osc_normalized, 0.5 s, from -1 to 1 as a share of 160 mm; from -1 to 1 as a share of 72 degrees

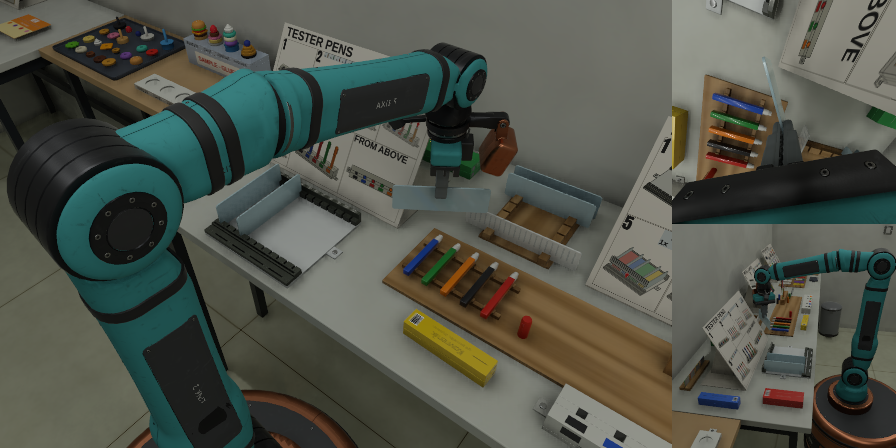R 572 104 112, 0 0 -100, 65 76 0, 2. Base. Camera 36 -436 734, 37 63 -68, 84 -54 -5

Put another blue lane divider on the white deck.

[-0.584, 0.426, -0.036, -0.003, 0.001, 0.298, 1.00, 0.000, 0.000, 0.000]
